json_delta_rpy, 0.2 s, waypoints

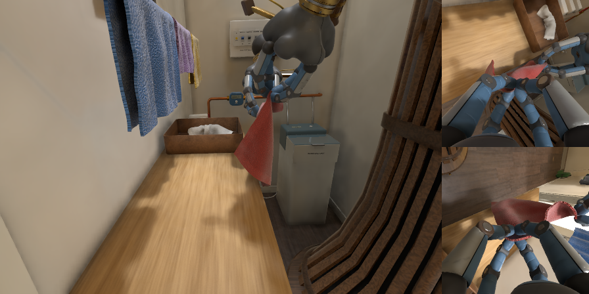R 428 -47 1051, 12 72 -68, 77 37 52, 6, tips 0 -15 177, 13 -4 176, -3 11 174, -14 1 175. L 429 112 1131, 25 -52 -81, 34 -74 58, 5, tips 0 13 176, 12 4 175, 0 -12 175, -9 -1 174. Base. Camera 534 632 1202, 3 -93 -36, -100 -2 -3

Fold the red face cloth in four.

{"right": {"position": {"x": -6.0, "y": 1.9, "z": 4.0}, "rotation": {"roll": -6.4, "pitch": -0.8, "yaw": 1.0}, "grip": 0.00, "thumb": {"thumb_x": 0.0, "thumb_y": 7.2, "thumb_z": -4.3}, "index": {"index_x": -10.5, "index_y": 3.4, "index_z": -6.2}, "middle": {"middle_x": 2.8, "middle_y": -8.9, "middle_z": -5.3}, "ring": {"ring_x": 9.7, "ring_y": -1.1, "ring_z": -5.6}}, "left": {"position": {"x": -5.2, "y": 9.9, "z": -10.0}, "rotation": {"roll": -3.7, "pitch": 1.9, "yaw": 0.9}, "grip": 0.00, "thumb": {"thumb_x": 0.0, "thumb_y": -6.5, "thumb_z": -3.8}, "index": {"index_x": -9.9, "index_y": -3.4, "index_z": -5.7}, "middle": {"middle_x": -0.2, "middle_y": 10.6, "middle_z": -5.7}, "ring": {"ring_x": 6.8, "ring_y": 0.5, "ring_z": -4.5}}, "base": {"forward": 0.0, "left": 0.2, "turn_left": 0.0}}
